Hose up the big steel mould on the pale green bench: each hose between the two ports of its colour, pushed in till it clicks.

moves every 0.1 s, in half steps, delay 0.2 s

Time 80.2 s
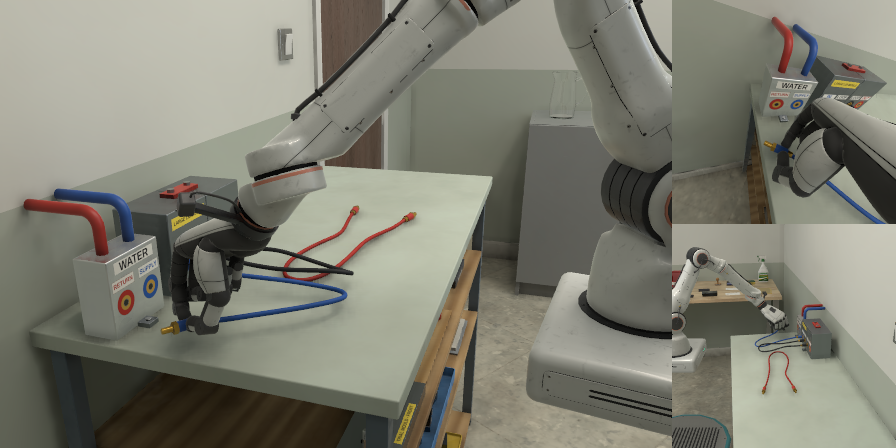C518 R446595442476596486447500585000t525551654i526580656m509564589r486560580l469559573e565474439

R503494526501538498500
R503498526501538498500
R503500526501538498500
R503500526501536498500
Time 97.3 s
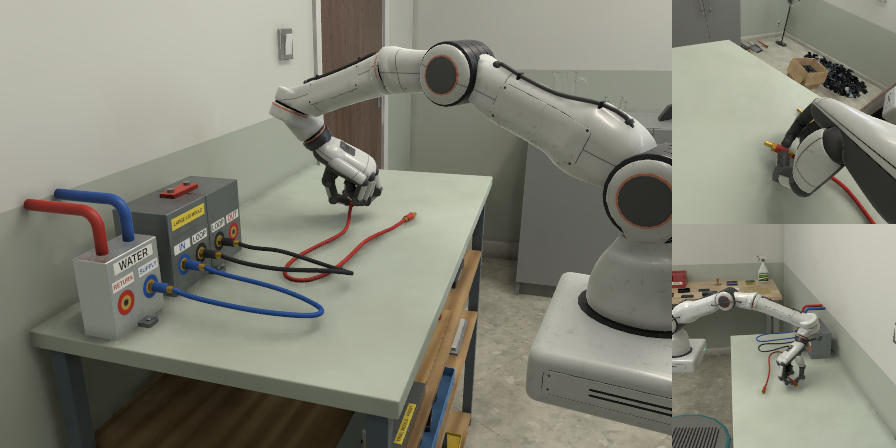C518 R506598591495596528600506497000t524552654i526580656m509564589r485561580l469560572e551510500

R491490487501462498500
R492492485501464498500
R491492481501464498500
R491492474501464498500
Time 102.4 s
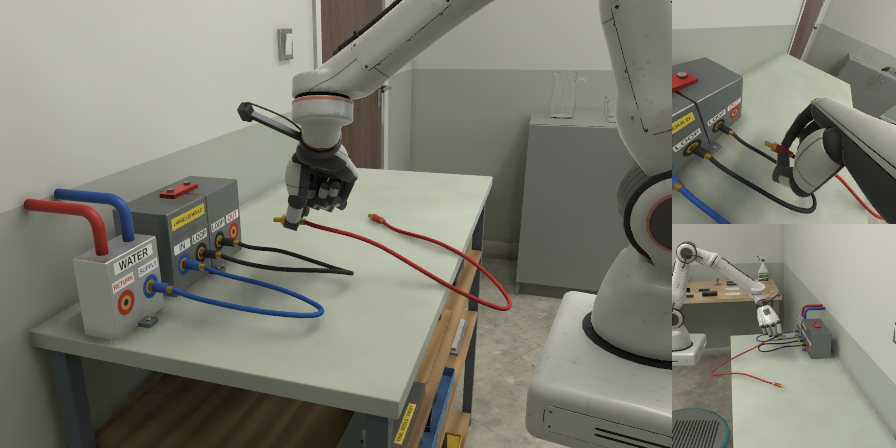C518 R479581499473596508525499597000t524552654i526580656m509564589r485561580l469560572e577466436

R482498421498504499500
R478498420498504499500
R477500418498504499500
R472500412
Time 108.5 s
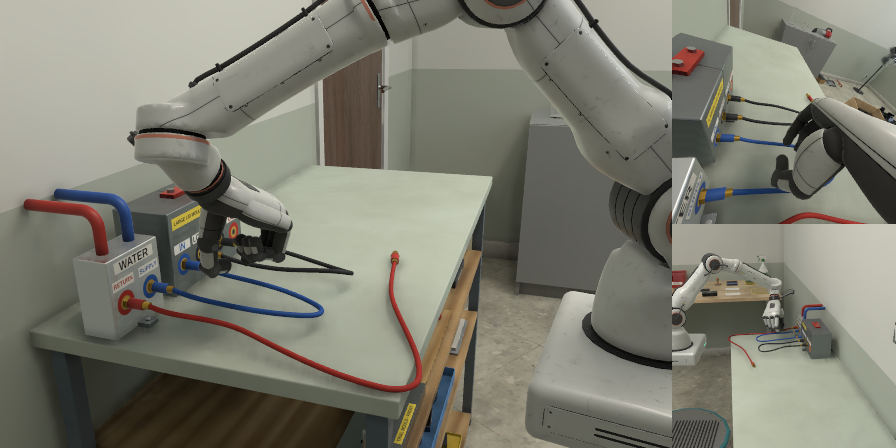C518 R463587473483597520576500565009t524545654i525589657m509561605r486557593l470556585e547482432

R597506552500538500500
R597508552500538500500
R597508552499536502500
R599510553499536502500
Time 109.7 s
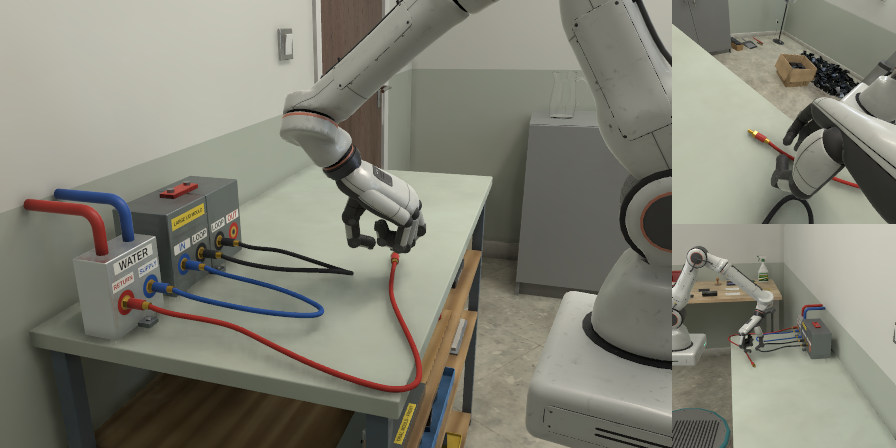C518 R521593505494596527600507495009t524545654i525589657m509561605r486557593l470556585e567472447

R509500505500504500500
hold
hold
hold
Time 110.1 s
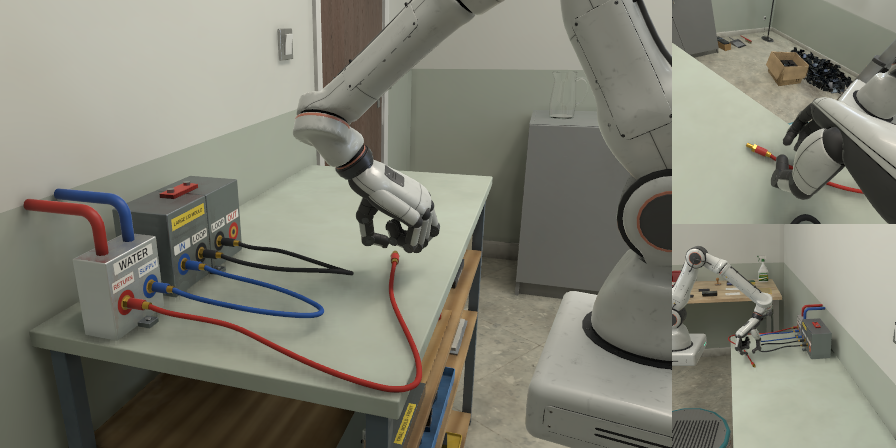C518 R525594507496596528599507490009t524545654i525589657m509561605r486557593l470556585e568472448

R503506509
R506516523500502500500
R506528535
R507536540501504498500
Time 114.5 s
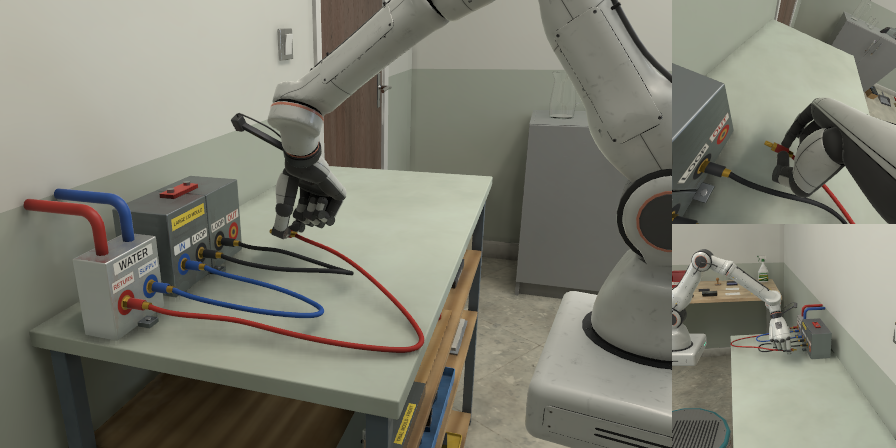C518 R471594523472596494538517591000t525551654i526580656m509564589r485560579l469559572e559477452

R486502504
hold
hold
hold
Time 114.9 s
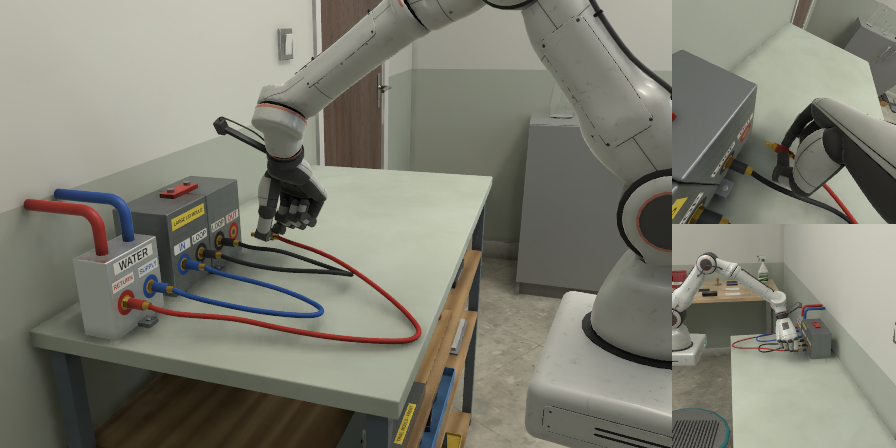C518 R465595524472596493534517592000t525551654i526580656m509564589r485560579l469559572e556479453

R493498504500498500500
R481498509
R471498512
R469496514500498500500
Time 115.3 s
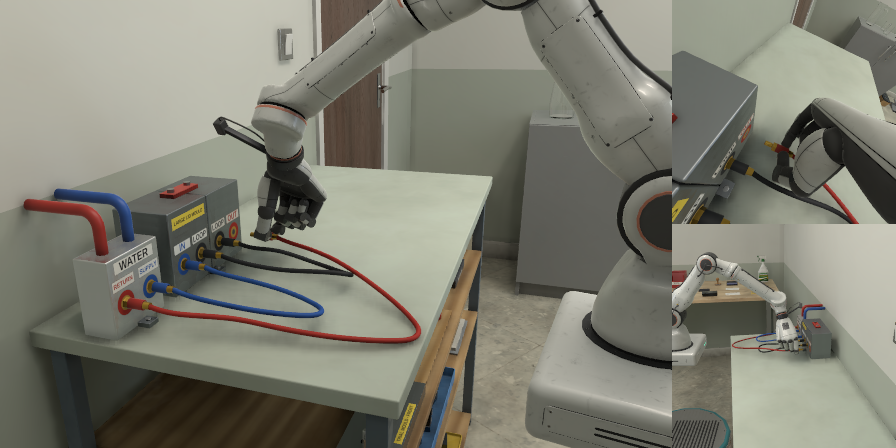C518 R463595525471596493534517593000t525551654i526580656m509564589r485560579l469559572e555481454

R471498512
R476498510500498500500
R481498507
R486496506
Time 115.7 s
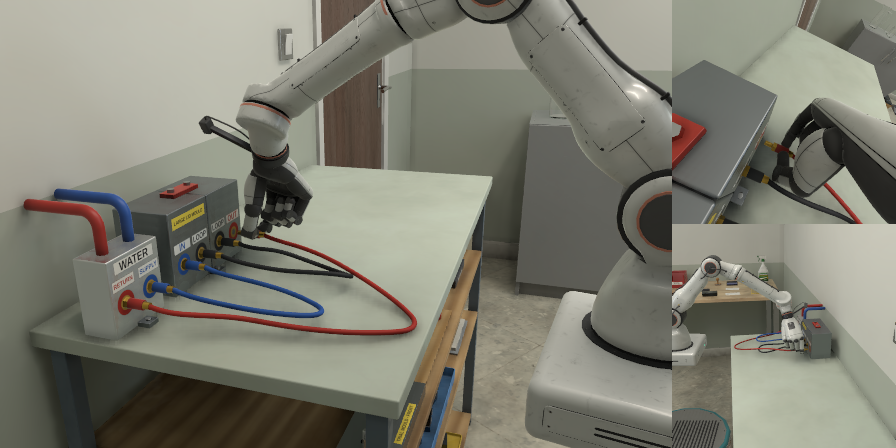C518 R457595528472596492533517593000t525551654i526580656m509564589r485560579l469559572e550485456

R493498504
hold
R498498501
hold
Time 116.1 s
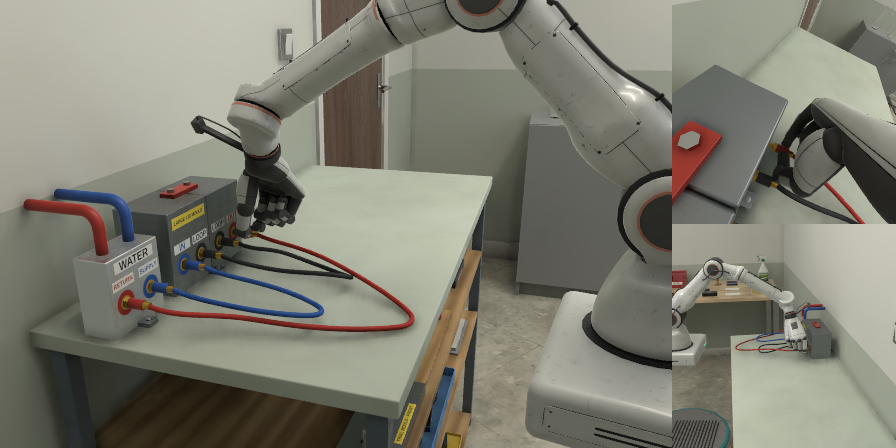C518 R455595528472596492533517593000t524552653i526580656m509564589r485560579l469559572e549486457

hold
R491498503
R486498504500502500500
R484496506500506500500
R484496506500510500500
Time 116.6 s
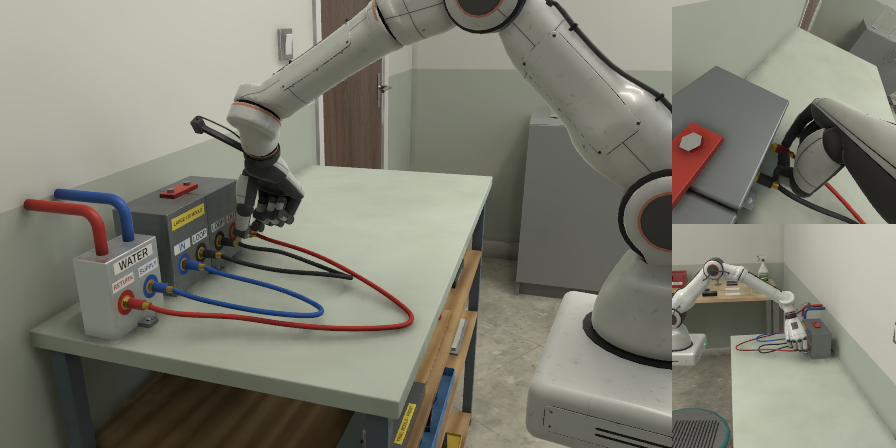C518 R453595529472596493534517593000t524552653i526580656m509564589r485560579l469559572e548487457

R481494507500510500500
R479496506500508500500
R482496505
hold
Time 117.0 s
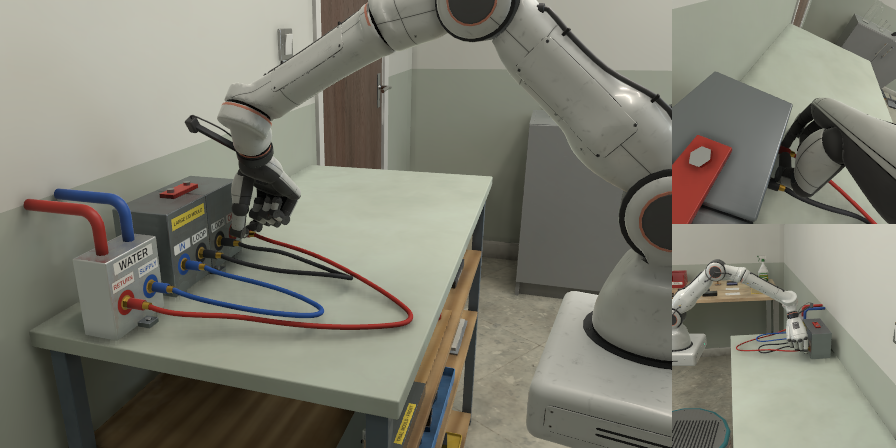C518 R452595529471596494541517590000t520552653i526580656m509564589r485560579l469559572e546489458

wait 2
R486494506500500500500
hold
R486492506
hold
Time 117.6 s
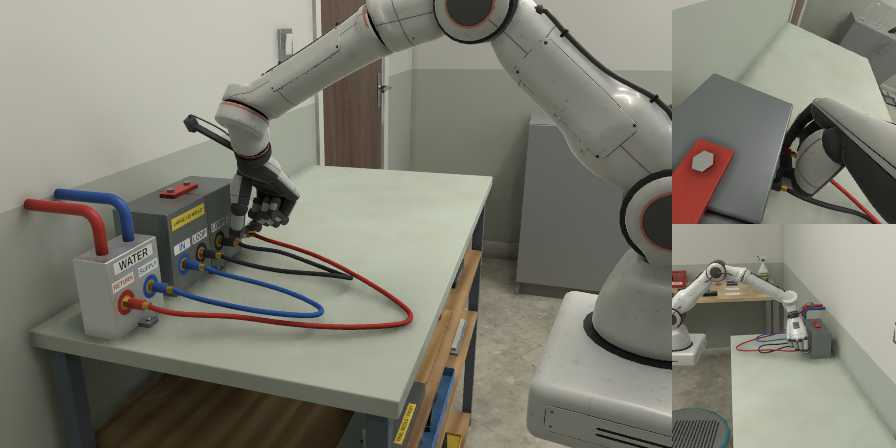C518 R451595530471595495541518589000t520552653i526580656m509564589r485560579l469559572e545490458

hold
R497496503500492500500t504514493i503485492
R502498501500486500500t500500501i500499500
R502498501500488500500t500499500i500501500
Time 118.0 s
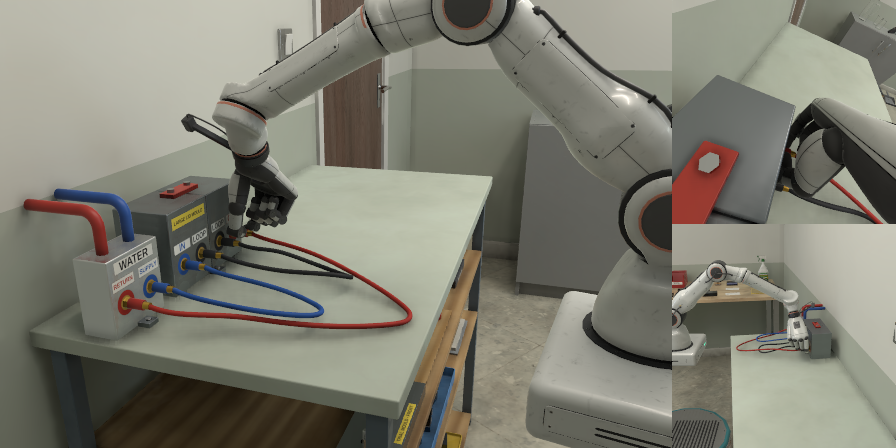C518 R451595530471596494540518590000t520552653i526580656m509564589r485560579l469559572e546489458

Rt500499500i500501500
Rt500499499i500502499
R504498499t500498499
R507486498t502495500i499507500m500498506r500500504l501498503
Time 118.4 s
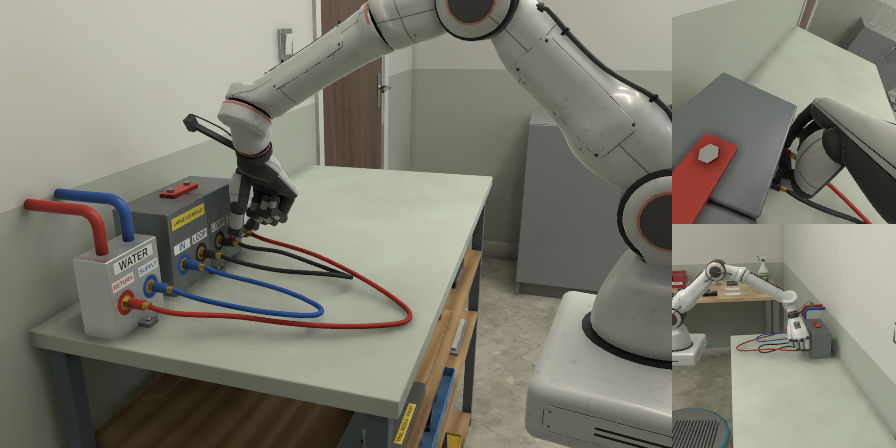C518 R451595530471596493535518592003t520549654i526582656m509564589r485560579l469559572e547488458

R509470497t504495501i499506501m500497510r500498505l500498504
R523450492502500499500t503498501i499503500m500498511r501496506l501497508
R542440485505500497500t502500501m500500509r500498508l501499505
R564440475507500496500m500500503l501500504
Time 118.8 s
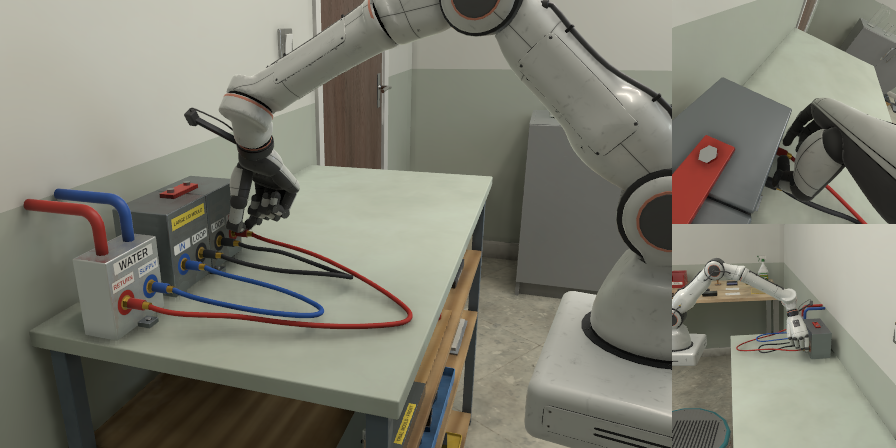C518 R453589529472596493535517592009t523544654i525588657m509561599r486558585l469557577e550485456

R580448470510500495500m500500503r500501505l501500502
R587452468512500495500t501500500m500501503r500500503l500500502
R587454468512500495500r500500503l500500502
R583456468510500495500l500500502
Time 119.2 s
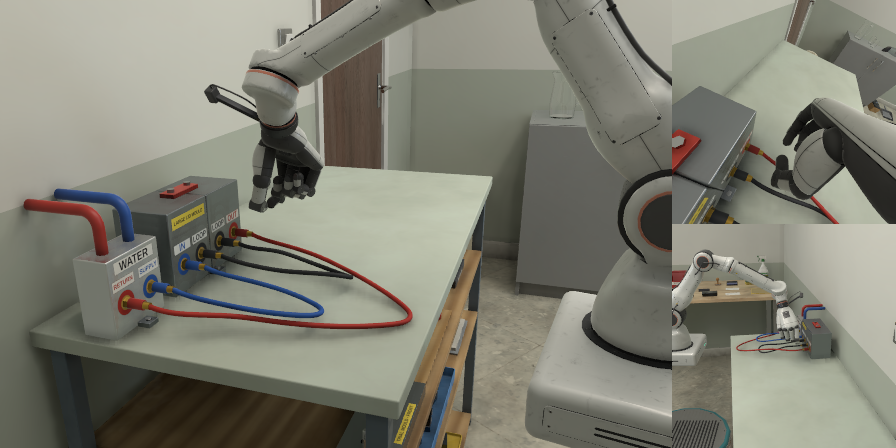C518 R469577524474596501536509593009t524545655i525588656m509561604r486557592l469556582e564473448

R576460470509502492500r500500501
R556472479506502493500l501499501
R536482486504500495500
R516492494
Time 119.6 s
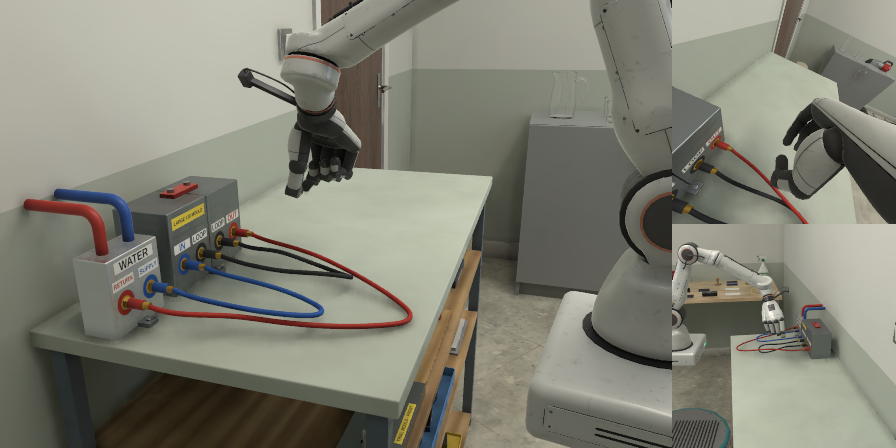C518 R485569518477597508536501593009t524545655i525588656m509562605r486557594l469556584e578466440

R507498498501500498500
R502500501
hold
hold
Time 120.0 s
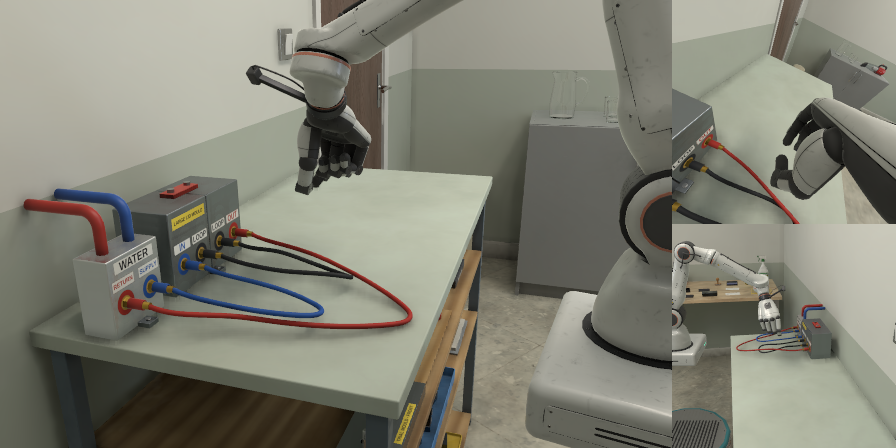C518 R487569517478597509536500593009t524545655i525588656m509562605r486557594l470555584e580466439

hold
hold
hold
hold
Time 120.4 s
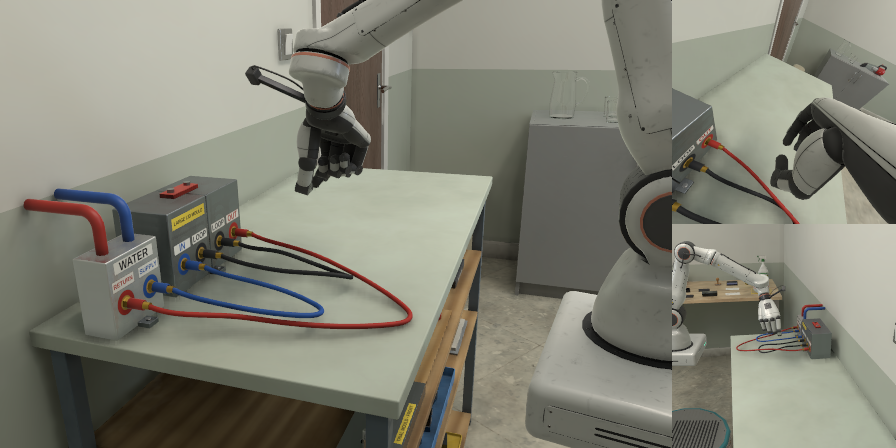C518 R487568518478597509536500593009t524545655i525588656m509562605r486557594l470555584e579466439

hold
hold
hold
hold
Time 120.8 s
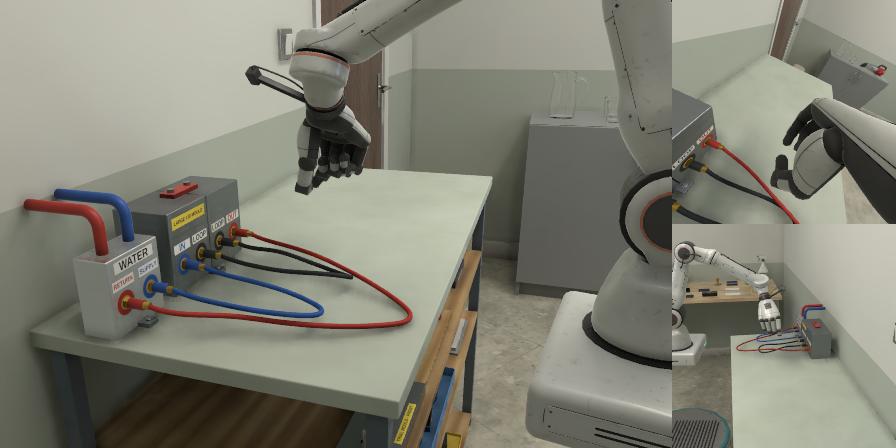C518 R487568518478597509536500593009t524545655i525588656m509562605r486557594l470555584e579466439

done
